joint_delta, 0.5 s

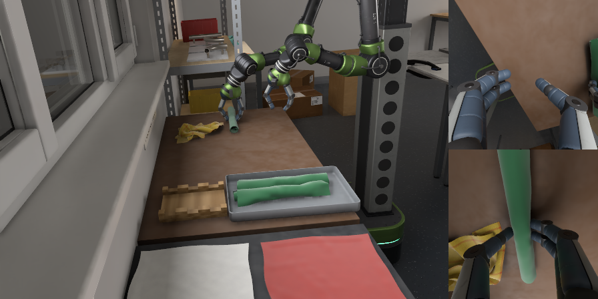R joints -38 26 66 -28 -63 -133, 577 112 827, 0 0 -100, -100 3 0, 25, tips 0 -24 146, 12 18 148, -12 19 148. L joints 13 -17 130 26 -81 141, 396 248 901, 1 1 -100, 87 -49 0, 40, tips 0 29 145, 12 -28 146, -12 -28 147. Torso joints 656. Base. Camera 670 1746 1370, -3 -92 -39, -100 6 -7

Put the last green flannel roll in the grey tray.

R497493564506443491485t500518494i500486495m500485495 L500500500500500500501t500500499i500500500m500500500 B500500500
